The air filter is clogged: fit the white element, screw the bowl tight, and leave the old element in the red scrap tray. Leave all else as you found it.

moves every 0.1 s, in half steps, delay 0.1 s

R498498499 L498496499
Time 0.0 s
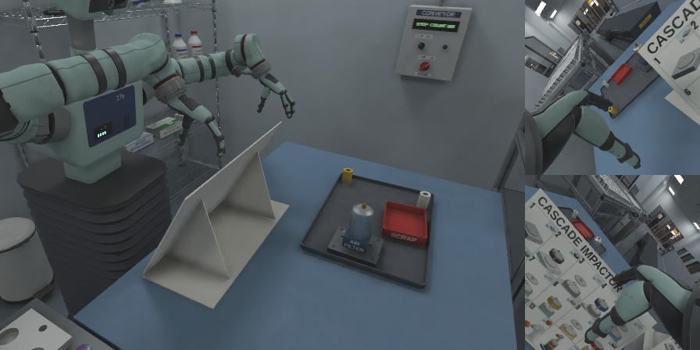C531 R469581418500600500592501461081t513490603i518589604m503589605e400544369 L512591501500600500408500539080t513510603i518411604m503410605e475570580

hold
Li501500500
Lm501500500
R496496501 Li502500500m502500500
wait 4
L499498504500502500500i500501500
L507502517500512500500t500499500m500502500
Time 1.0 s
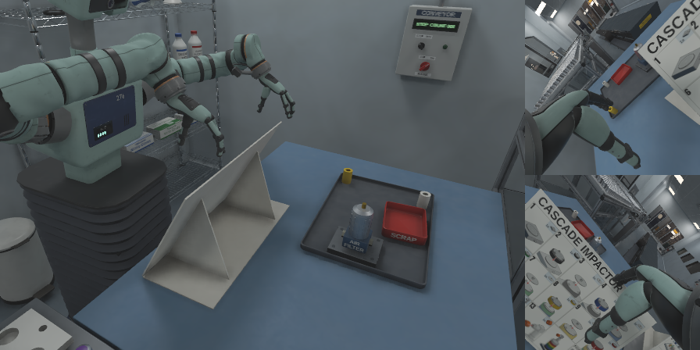C531 R469581418500600500592501461081t513490603i518589604m503589605e399544369 L512591501500600500408500539080t513510603i520411604m505410605e475570580

L521506533500524500500t500498501i500502501m500503500
L536512553500528500500t500494502i500504501m500504500
L547516566500528500500t500497501i500503501
L551518574501528498500t500495501m500501500
R498498499 L553518574501528498500t500490502i500504501m500503501
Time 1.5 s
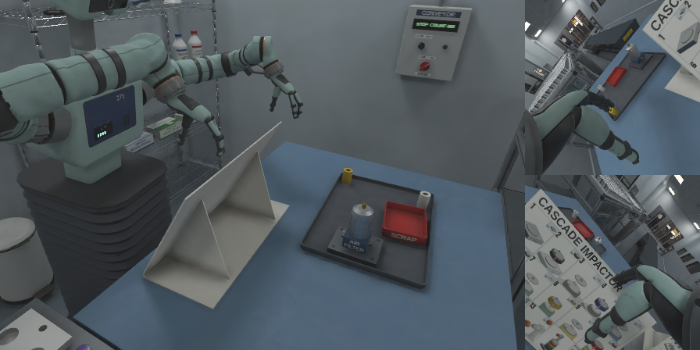C531 R469581418500600500592500461081t513490603i518589604m503589605e399544369 L523595516500600500421500561078t513505605i520415605m505414605e468576590

L555518575501528498500t500498500i500501500m500502500e491530510
L553518574501528498500t500489501i500506501m500507500e498532501
L552518576500528500500t500503499i500499500m500501500e504528493
L553518574502528499500t500499500i500501500m500502500
L552518572502528499500t500487500i500507501m500508500
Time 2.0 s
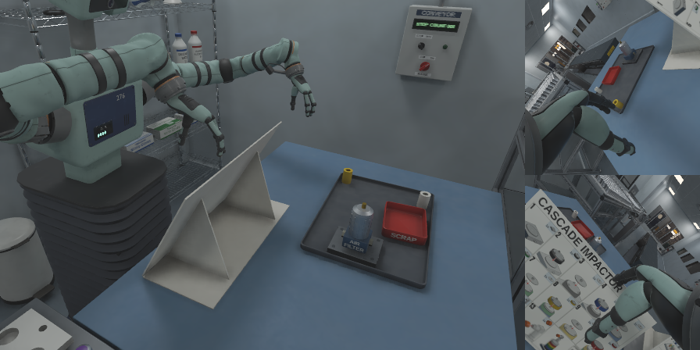C531 R469581418500600500592500461081t513490603i518589604m503589605e399544369 L537600536499600499438500579067t513499606i520418606m505419606e466581591

L548516569502528499500t500500499i500502499m500504500
L538512555502528499500i500500499
L526508537502526499500i500499499
L511502518502516499500t500497500m500502500
L501496502t500501500m500499500
